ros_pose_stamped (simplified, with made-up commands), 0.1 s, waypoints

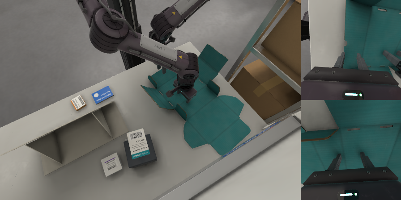R 498 -46 16, 0 11 -99, -100 0 0, 60. L 308 -42 54, 13 0 -99, 99 -1 13, 37. Base. Camera 709 -378 734, -38 23 -90, 61 79 -6
right_pose: {position: {x: 0.4978, y: -0.0458, z: 0.0160}, orientation: {x: -0.706, y: 0.706, z: 0.040, w: 0.040}}
right_gripper: {position: 0.0604}
left_pose: {position: {x: 0.3080, y: -0.0417, z: 0.0540}, orientation: {x: 0.709, y: 0.702, z: 0.047, w: 0.044}}
left_gripper: {position: 0.0372}
base: {forward: 0.0000, left: 0.0000, turn_left: 0.000}

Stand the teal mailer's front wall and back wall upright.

right_pose: {position: {x: 0.4969, y: -0.0469, z: 0.0149}, orientation: {x: -0.705, y: 0.707, z: 0.040, w: 0.039}}
right_gripper: {position: 0.0603}
left_pose: {position: {x: 0.3072, y: -0.0415, z: 0.0541}, orientation: {x: 0.710, y: 0.702, z: 0.048, w: 0.045}}
left_gripper: {position: 0.0302}
base: {forward: 0.0000, left: 0.0006, turn_left: 0.000}
